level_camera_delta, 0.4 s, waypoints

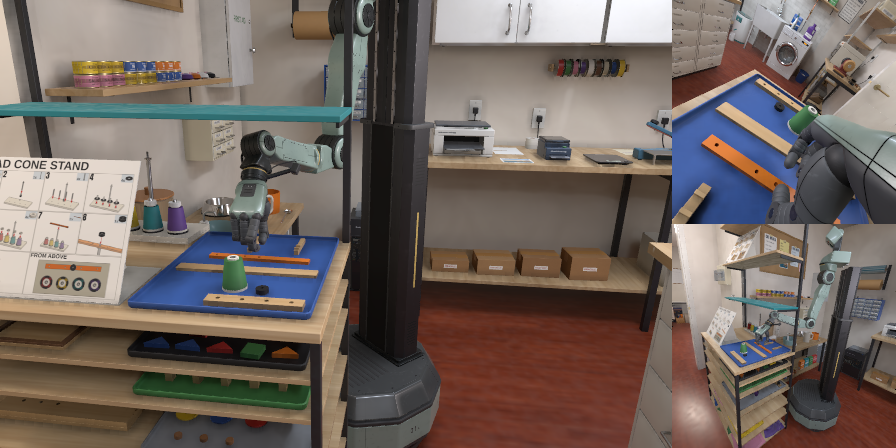R -186 432 1150, 5 100 -1, -17 0 -99, 14, tips 22 33 128, 23 80 131, 8 52 89, -13 48 80. Base. Camera 1327, 0 31 95, 100 0 0

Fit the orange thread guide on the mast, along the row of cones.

R499533498500500500499t500500500i500500500m499500500r500500500 B500500500
